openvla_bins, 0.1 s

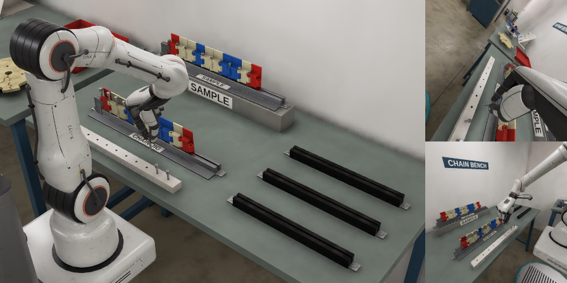R -185 -18 1672, 11 75 66, -68 -42 60, 0, tips 21 51 176, 23 78 179, 9 62 91, -14 58 81, -31 59 73. Base. Camera 1097, -2 -80 -60

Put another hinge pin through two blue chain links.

132 115 137 130 129 126 1 128 128 128 128 128 128 128 129 128 128 128 128 128 128 128 128 128 128
